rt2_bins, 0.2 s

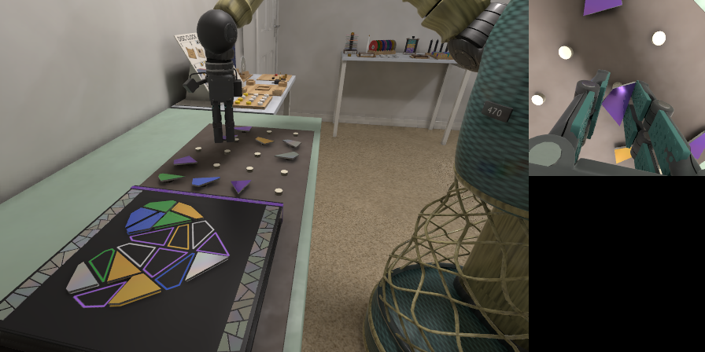R 742 -215 847, 1 0 -100, 0 -100 0, 28. Camera 743 477 1110, -13 -86 -50, -99 15 0

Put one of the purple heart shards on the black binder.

0 128 128 128 128 128 128 199
